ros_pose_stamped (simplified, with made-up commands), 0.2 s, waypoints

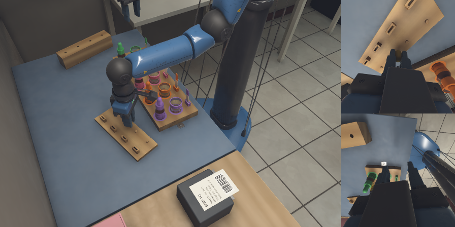R 311 -239 144, 0 0 -100, -97 -26 0, 46. L 533 206 50, 0 0 -100, -71 -71 0, 16. Base. Camera 695 777 792, -31 -55 -77, -87 49 0
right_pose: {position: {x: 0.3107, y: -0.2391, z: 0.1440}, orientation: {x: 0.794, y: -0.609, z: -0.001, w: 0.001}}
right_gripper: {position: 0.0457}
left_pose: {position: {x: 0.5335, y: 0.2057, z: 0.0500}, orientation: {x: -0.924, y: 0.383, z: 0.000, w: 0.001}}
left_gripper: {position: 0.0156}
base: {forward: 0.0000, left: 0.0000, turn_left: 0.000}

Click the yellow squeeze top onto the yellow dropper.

right_pose: {position: {x: 0.3105, y: -0.2393, z: 0.1440}, orientation: {x: 0.794, y: -0.609, z: 0.000, w: 0.001}}
left_pose: {position: {x: 0.5231, y: 0.1834, z: 0.0817}, orientation: {x: -0.924, y: 0.383, z: 0.000, w: 0.001}}
left_gripper: {position: 0.0000}
base: {forward: 0.0000, left: 0.0001, turn_left: 0.000}
